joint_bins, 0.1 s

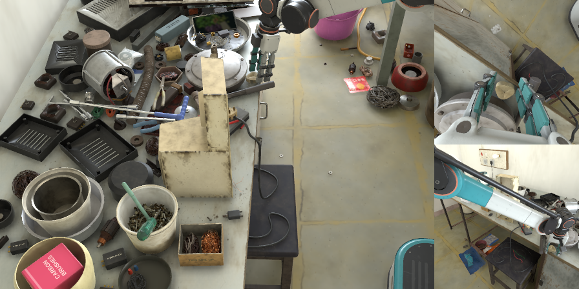R joints 28 69 123 9 85 -62, 789 -354 29, 14 10 -98, -55 83 0, 52. Torso joints 92. Camera 526 963 1114, 21 -65 -73, -96 -26 -5

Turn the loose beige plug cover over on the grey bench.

128 128 128 128 128 128 110 128
